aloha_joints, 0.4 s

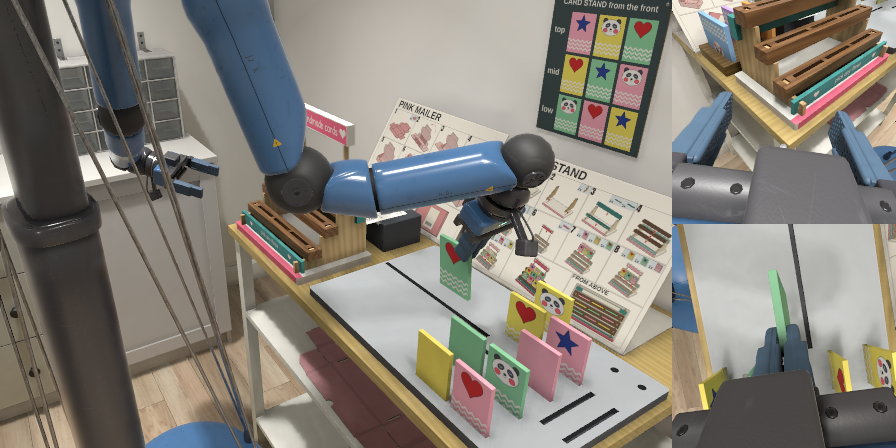R joints 38 11 91 28 -112 -114, 437 -368 193, 10 47 -88, 99 -11 6, 7. L joints 76 4 59 60 -111 -139, 304 376 119, 65 -72 -25, -76 -62 -19, 94. Torso joints 828. Base. Camera -253 -914 666, 54 72 -44, 80 -61 -1
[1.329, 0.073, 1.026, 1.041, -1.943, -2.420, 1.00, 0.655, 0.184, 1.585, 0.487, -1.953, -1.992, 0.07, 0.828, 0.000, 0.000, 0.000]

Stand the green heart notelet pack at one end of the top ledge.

[1.329, 0.074, 1.025, 1.041, -1.943, -2.421, 1.00, 0.446, 0.061, 1.824, 0.548, -1.951, -1.745, 0.05, 0.829, 0.000, 0.000, 0.000]
